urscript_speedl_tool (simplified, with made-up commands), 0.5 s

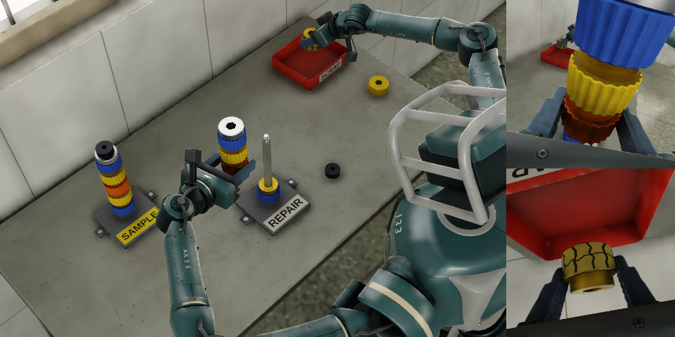R 104 1275 1451, -52 70 49, -69 0 -72, 54. L -81 1092 879, 52 27 81, 85 -1 -53, 55. Base. Camera 1375, -3 79 62, 100 4 0

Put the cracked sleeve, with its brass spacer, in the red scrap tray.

right: speedl(in_tool([0.087, 0.006, 0.087, 0.00, 0.00, 0.00]), a=5)
right: rq_move(153)
left: speedl(in_tool([0.000, 0.000, 0.000, 0.00, 0.00, 0.00]), a=5)
left: rq_move(151)
set_base([0.000, 0.000, 0.000])
